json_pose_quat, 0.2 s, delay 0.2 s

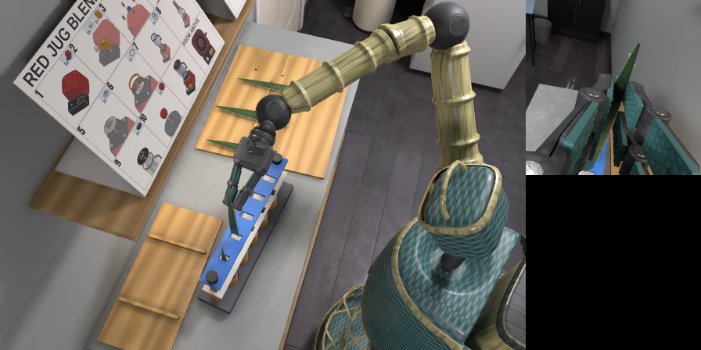R 527 211 1208, -18 91 -37, 98 19 0, 12. Base. Camera 145 605 2223, 31 -41 -86, -80 -60 0
{"arm": {"position": [0.527, 0.211, 1.208], "rotation": [0.437, -0.525, -0.638, -0.356], "gripper": 0.012}, "base": [0.000, 0.000, 0.000]}

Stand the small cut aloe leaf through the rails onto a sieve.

{"arm": {"position": [0.530, 0.209, 1.191], "rotation": [0.438, -0.524, -0.634, -0.364], "gripper": 0.011}}
